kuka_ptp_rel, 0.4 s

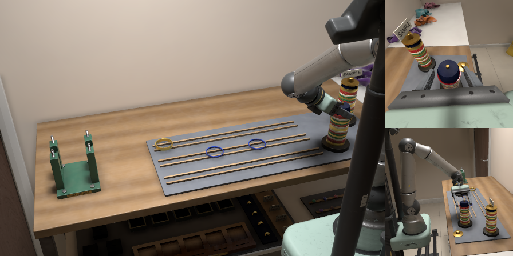R joints -6 0 9 133 -58 74 -48, 368 -100 147, 7 -82 -56, -100 -8 0, 72. Torso joints 441. Camera -667 688 856, 81 -23 -53, -29 -96 -2

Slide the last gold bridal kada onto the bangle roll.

PTP_REL {A1 -6.01, A2 3.23, A3 5.74, A4 -4.37, A5 6.32, A6 7.23, A7 3.63}
